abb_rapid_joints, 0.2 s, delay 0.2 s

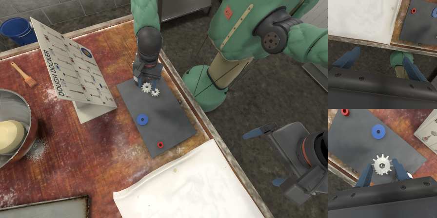R joints 119 11 -114 97 -69 57 25, 745 193 163, 16 21 -96, 80 -60 0, 52. L joints -2 116 17 102 119 -97 18, 604 605 379, 0 0 -100, 0 -100 0, 110. Torso joints 515. Camera 858 502 737, -22 -29 -93, -90 43 8
T_ROB_R: MoveAbsJ [119.4,10.7,-113.9,96.6,-69.0,56.6,24.7], vmax, fine, tool0;
T_ROB_R: g_MoveTo 51.5;
T_ROB_L: MoveAbsJ [-2.4,116.2,17.3,101.8,118.6,-97.3,18.4], vmax, fine, tool0;
T_ROB_L: g_MoveTo 110.0;
Set_torso [514.9];

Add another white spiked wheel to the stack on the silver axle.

T_ROB_R: MoveAbsJ [120.2,17.8,-107.9,96.0,-63.0,64.9,3.3], vmax, fine, tool0;
T_ROB_R: g_MoveTo 42.6;
T_ROB_L: MoveAbsJ [-2.4,116.2,17.3,101.8,118.5,-97.3,18.3], vmax, fine, tool0;
